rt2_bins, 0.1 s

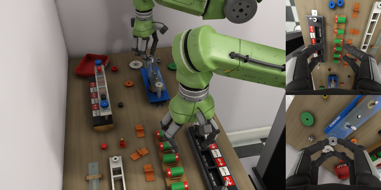R 439 -308 94, 0 0 -100, 66 75 0, 18, tips 18 -17 146, 18 16 146, -18 6 142, -18 -6 142. L 421 166 150, -1 0 -100, 100 1 -1, 56, tips 18 36 147, 18 -36 147, -18 -36 147, -18 36 147. Base. Camera 587 585 683, -11 -74 -66, -98 17 -3

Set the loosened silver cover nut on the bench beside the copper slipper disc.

0 128 128 128 128 128 136 249 128 128 128 128 128 128 128 128 128 128 128 128 128 128 128 128 128 128 141 128 128 128 128 128 128 128 128 128 128 128 128 128 128 128
